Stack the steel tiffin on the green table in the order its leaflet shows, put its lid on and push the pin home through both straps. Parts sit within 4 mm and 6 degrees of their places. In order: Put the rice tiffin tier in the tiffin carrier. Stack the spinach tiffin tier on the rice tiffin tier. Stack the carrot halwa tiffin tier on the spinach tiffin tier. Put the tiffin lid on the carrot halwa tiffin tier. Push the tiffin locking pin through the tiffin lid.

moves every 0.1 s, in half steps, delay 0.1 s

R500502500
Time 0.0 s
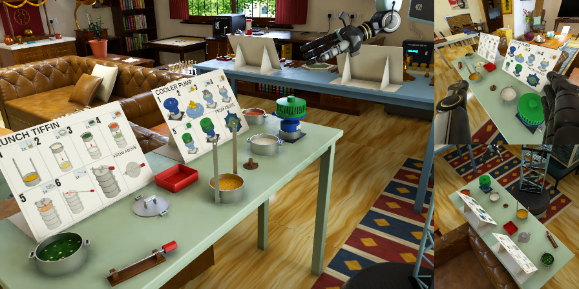C524 R592565592409538485490514599152t500408676i530590678m500590678r470590678e662424605

B500500506
B500500520
R499502498 B500500535
R496502498 B500500540
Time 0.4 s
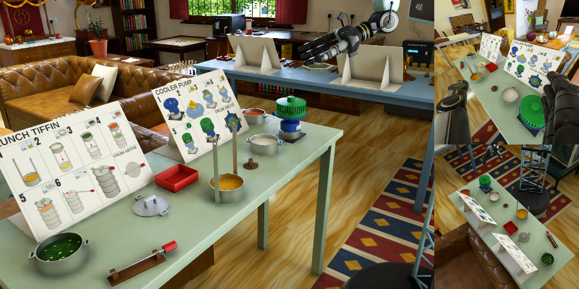C524 R589565589409538482486514598152t500408676i530590678m500590678r470590678e660424604

R498502496 B500500533
B501500517
R504502503 B508500504
B522500499
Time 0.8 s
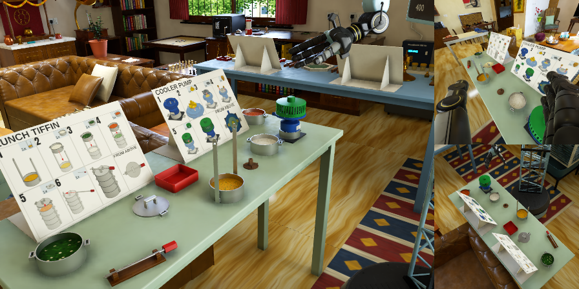C524 R581565581411538475479514597152t500408676i530590678m500590678r470590678e650424602

B538500499
B550500499
B557500499
B558500500
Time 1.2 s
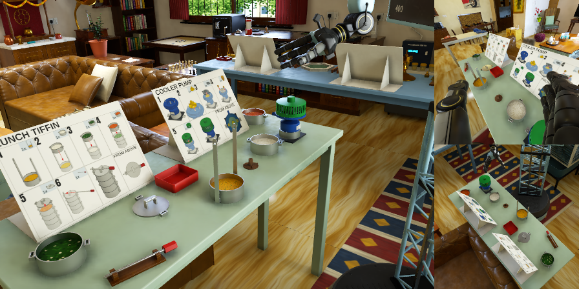C524 R564565580411538475479514597152t500408676i530590678m500590678r470590678e636424601

R502502499 B553500500
B544500500
B531500500
B515500499
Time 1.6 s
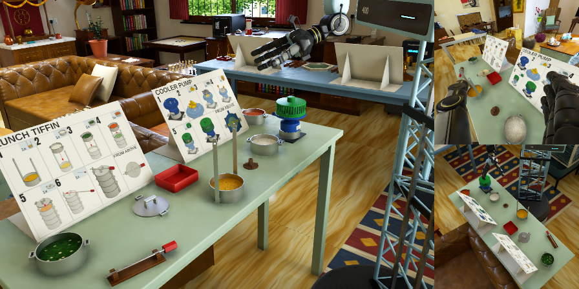C524 R544565579411539475479514597152t500408676i530590678m500590678r470590678e614424600

B503500491
B499500476
B499500462
R499502503 B500500459
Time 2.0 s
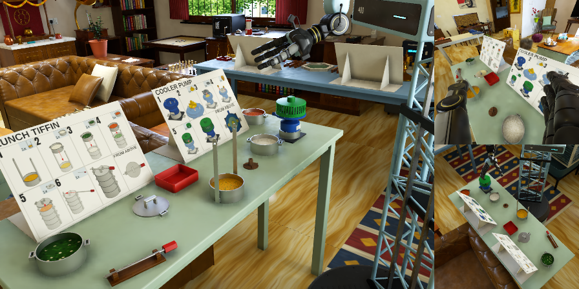C524 R546565583410538479483514598152t500408676i530590678m500590678r470590678e614424600

B500500469
R502502499
R498502497
hold
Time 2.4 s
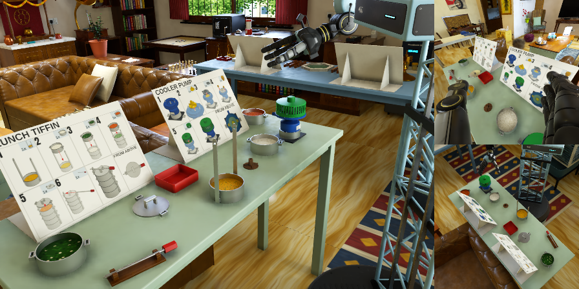C524 R553565590409538486490514599152t500408676i530590678m500590678r470590678e624424602

hold
hold
R501502497499500494500t500502500i500498500m500498500r500498500
R498502492498502485500t500506500i500494500m500494500r500494500
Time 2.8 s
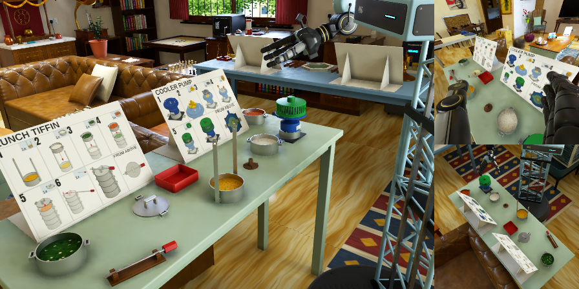C524 R553565589409539485490514599152t500408676i530590678m500590678r470590678e623424602

R493502485493504469500t500509500i500491500m500491500r500491500
R492504479491508454500t500510500i500490500m500490500r500490500
R487510475490510445500t500508500i500494500m500494500r500494500
R485518472489510441500t500504501i500499500m500499500r500499500
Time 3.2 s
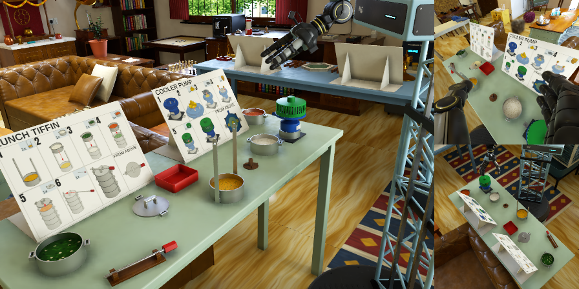C524 R552566586420559486498521598138t500418677i530579679m500579679r470579679e614413595

R480528472490510438500t500496499i500500499m500500499r500500499
R475534475495510438500t500498499i500497499m500497499r500497499
R471538476498510440500t500502499
R470538478505506447500t500505499
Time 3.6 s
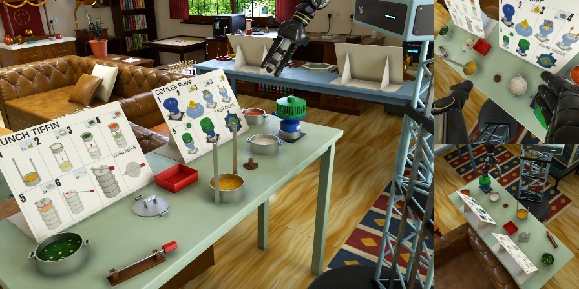C524 R549572581450586487516524596136t500418676i530577678m500577678r470577678e594400580

R472538482509504454500t500508501i500496501m500496501r500496501
R473538483513502459500t500515503i500492502m500492502r500492502
R476534487515500467500t500501500i500500501m500500501r500500501
R478530488515498474500i500502500m500502500r500502500e446512477
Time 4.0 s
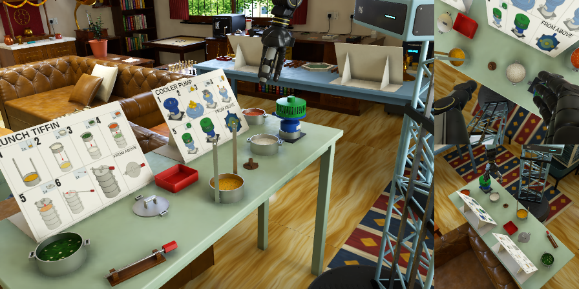C524 R544580578478597494524511596120t500428678i530571679m500571679r470571679e575399570

R484526486514498477500t500494498i500504499m500504499r500504499e456514482
R485526488515498479500e452516480
R485528488515498479500e442520475
R483532487519498481500e431524465
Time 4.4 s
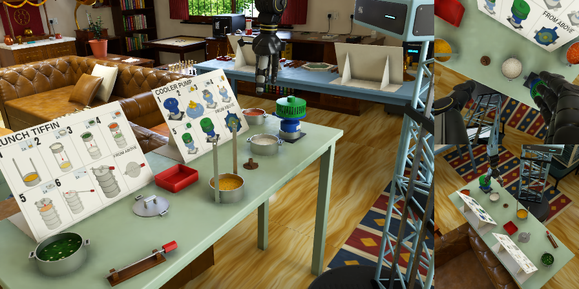C524 R541584576494600504524498597128t500423676i530574678m500574678r470574678e565402565

R485532488518500484500e435526467
R487530490519500488500
R489530490519500488500
R491542489524502490500e456546501
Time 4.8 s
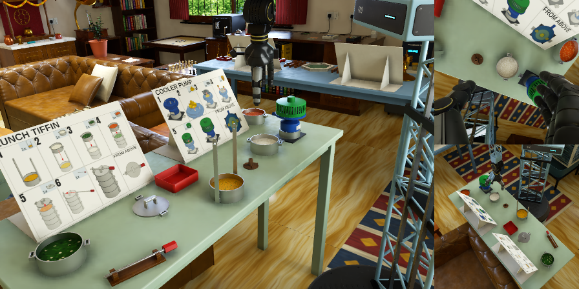C524 R538591574504598517523483596128t500423676i530575678m500575678r470575678e552408560

R490552487527504495500e458564516
R495558489528506507500e478578549
R501558494525508518500e498584569
R509558499518510526500e519588585
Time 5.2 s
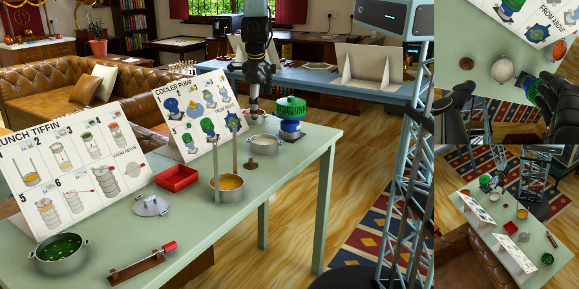C524 R536601572506594535526465590128t500423676i530575678m500575678r470575678e544421564

R512556500514510531500e535592591
R515552502511510538500
R521550504510508543500
R523548507510506548500
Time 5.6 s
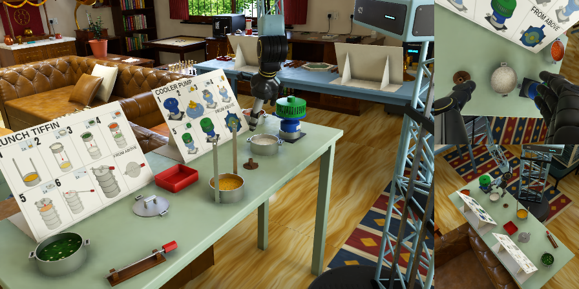C524 R538611573488589544541464584128t500423676i530575678m500575678r470575678e549440582

R524546509510506550500
R525544510508506551500
R527542509508504551500
R528542511509504553500
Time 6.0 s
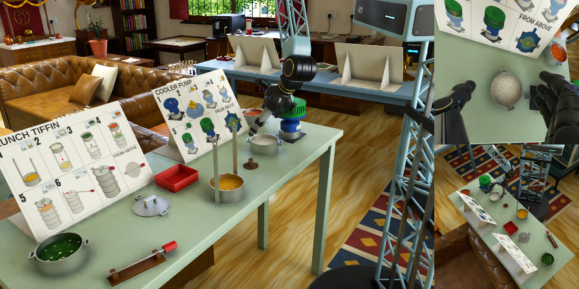C524 R542620575461577550555476580128t500423676i530575678m500575678r470575678e564466600

R527542514510504555500
R527538514510502550500
R523530511507500542500
R516520507507500531500
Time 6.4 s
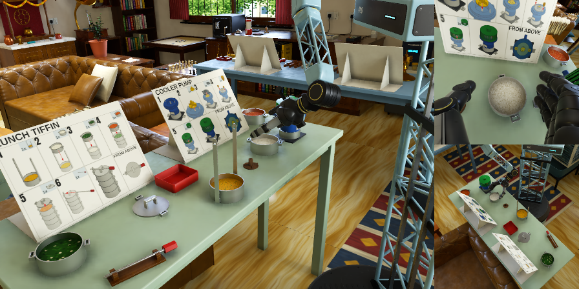C524 R546627577438556555562493578128t500423676i530575678m500575678r470575678e580494609

R510514505504502518500
hold
R503504501501500502500
hold
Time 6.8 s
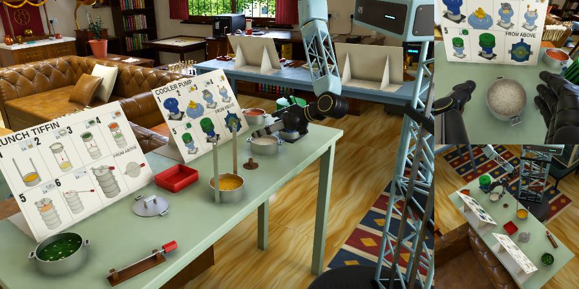C524 R547629578433547557564498577128t500423676i530575678m500575678r470575678e587505609

hold
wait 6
R500504500
hold
hold
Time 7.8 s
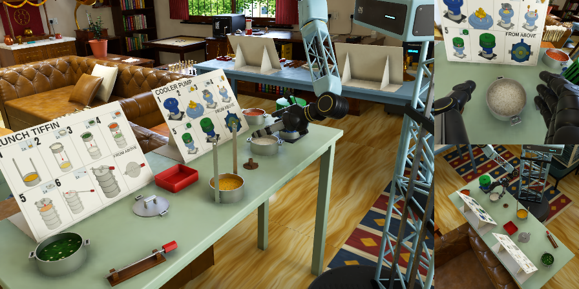C524 R547629578432547557563498577128t500423676i530575678m500575678r470575678e587505609

hold
R495514508
R488528515
R486546516
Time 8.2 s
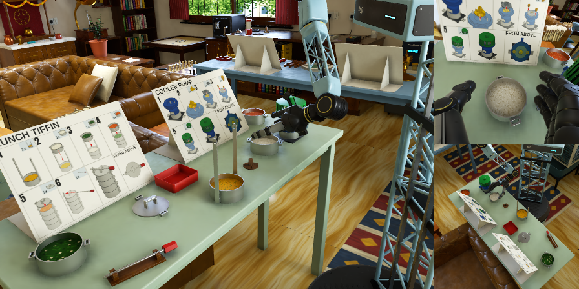C524 R547631579432547557563498577128t500423676i530575678m500575678r470575678e587506609

R488556515t500503500i500499500m500499500r500499500
R494554509t500507500i500495500m500495500r500495500
R498542504t500510500i500492500m500492500r500492500
R500532500t500511500i500489500m500489500r500489500
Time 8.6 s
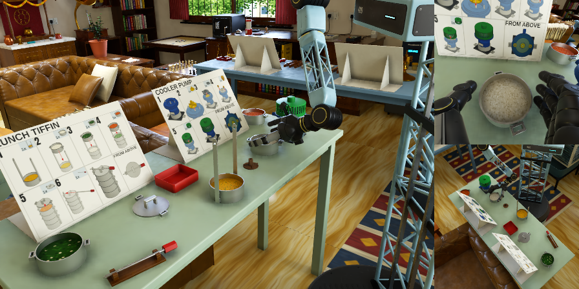C524 R544641582432547557563498577122t500427676i530572678m500572678r470572678e586512608

R500522500i500489500m500489500r500489500
R502514499t500506500i500489500m500489500r500489500
Rt500498501i500500501m500500501r500499500
R501506497498500501500t500508502i500498501m500497501r500495501
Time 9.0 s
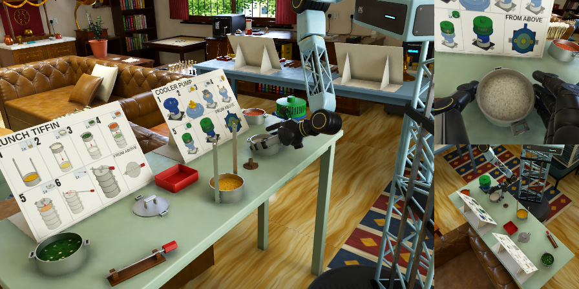C524 R545644582432547557563497577106t500433676i530559678m500562678r470563678e586516607

Rt500519502i500494501m500492501r500491501
Rt500522501i500491500m500490500r500490501
R500504500t500524498i500488499m500484499r500483500
Rt500523498i500491499m500481499r500481500
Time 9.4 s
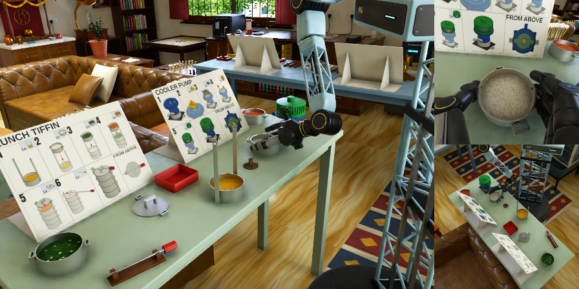C524 R544644582432546557563497578104t500436677i530554679m500564678r470564678e586517606

R500502500t500523498i500493499r500480500
R499492498
R496476493497496502500
R484450482499486503500
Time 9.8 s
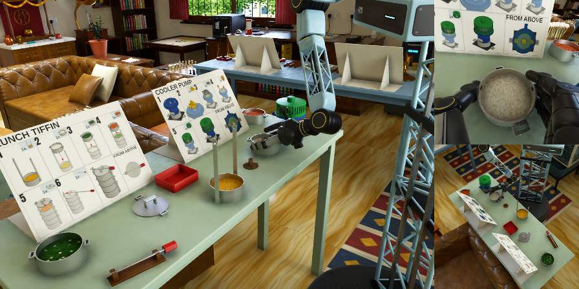C524 R544643582432547556563498578104t500437676i530546678m500564678r470564678e586516607

R473428467501474502500
R457414453500464500500
R448408445500456500500
R443408441501450502500
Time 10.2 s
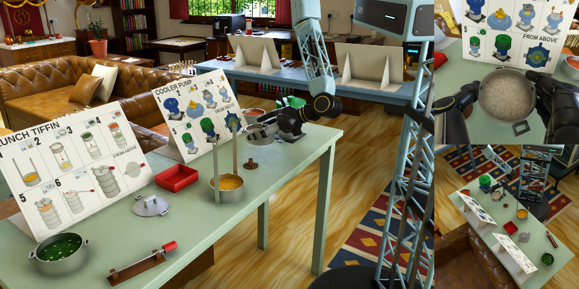C524 R537628574422547541546498589104t500437676i530546678m500564678r470564678e579502607

R441410438499448503500
R440412436499448503500
R439412434501448502500
R437414436501446502500
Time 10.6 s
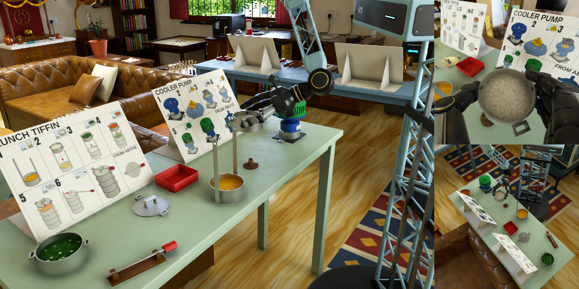C524 R525609560412546511511498599104t500437676i530546678m500564678r470564678e566478602

R437414436500446500500
R438418437498448501500
R438422437498448501500
R439436434501448502500
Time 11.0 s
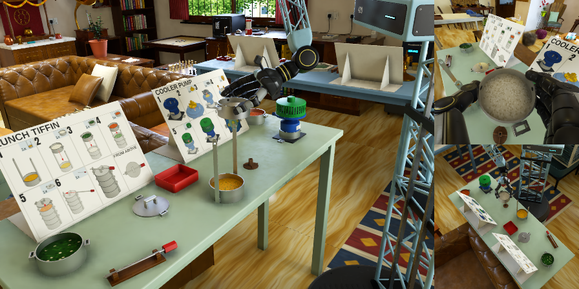C524 R512591546414546478474499597104t500437676i530546678m500564678r470564678e556452592

R438450430501448502500
R443472430498454501500
R450490437498462501500e455478450
R467502454500472500500e463494462
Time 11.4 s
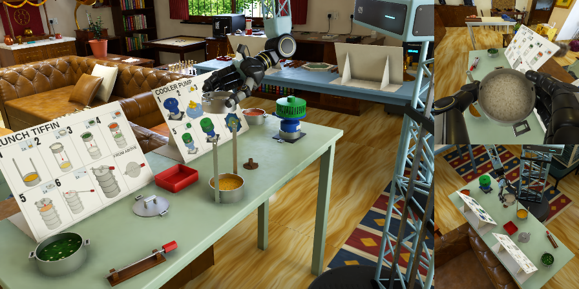C524 R501583531426545450443499582104t500437676i530546678m500564678r470564678e548437579

R482504474501484502500
R493502488501492502500
hold
hold
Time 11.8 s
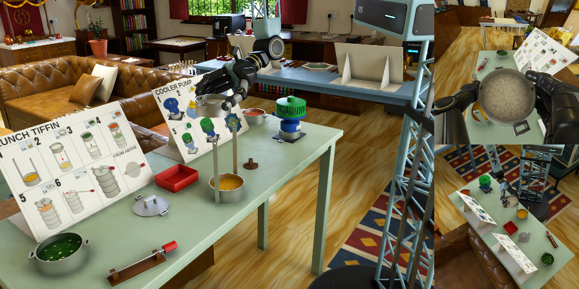C524 R497583525432545442434498575104t500437676i530546678m500564678r470564678e542437574

R498502501
hold
hold
hold
R507500484
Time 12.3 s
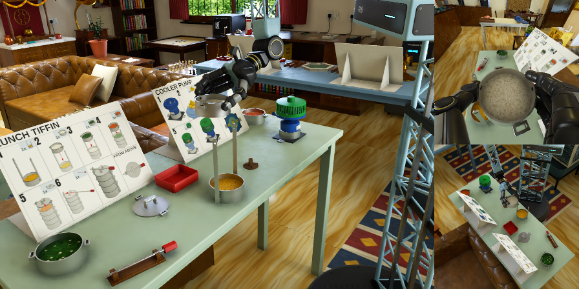C524 R497583526432545442434498575104t500437676i530546678m500564678r470564678e542437574

R514500466
R521502442502498499500
R524502429501496497500
R526504420501496497500
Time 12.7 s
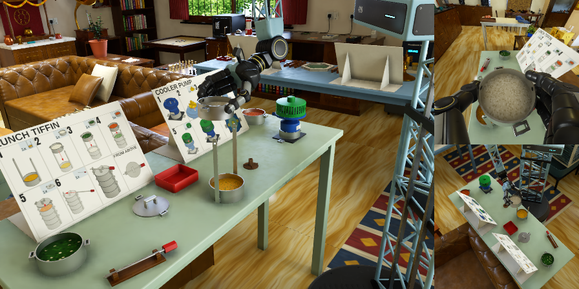C524 R500583517433546442434498575104t500437676i530546678m500564678r470564678e541438573

R526506423502496499500
R520514441
R514524461
R507540481
